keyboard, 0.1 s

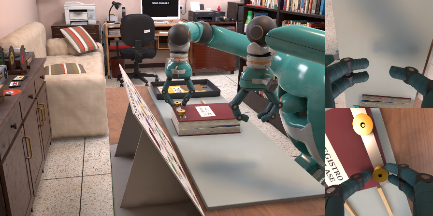R 55 393 1147, -1 100 0, -99 -1 12, 25, tips 0 -22 145, 12 19 145, -12 23 147. L 242 342 841, 1 100 -1, -98 1 -18, 30, tips 0 24 129, 12 -23 131, -12 -23 130. Base. Camera 488, 0 34 94, 100 0 0

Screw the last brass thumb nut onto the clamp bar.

R> q12 z2 thumb 0 -2 1 index 0 2 1
